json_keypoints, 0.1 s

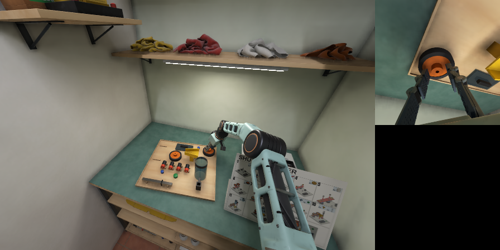R 747 258 56, 26 31 -92, -76 65 0, 42. Base. Camera 3 165 755, 78 28 -56, 33 -94 0
{"arm": {"points": [715.8, 220.6, 166.3, 770.8, 237.6, 56.4, 723.1, 277.9, 56.5]}, "base": [0.0, 0.0, 0.000]}

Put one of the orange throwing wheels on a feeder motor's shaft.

{"arm": {"points": [715.8, 220.8, 166.2, 755.4, 250.7, 56.3, 738.3, 265.1, 56.4]}, "base": [0.0, 0.1, 0.000]}
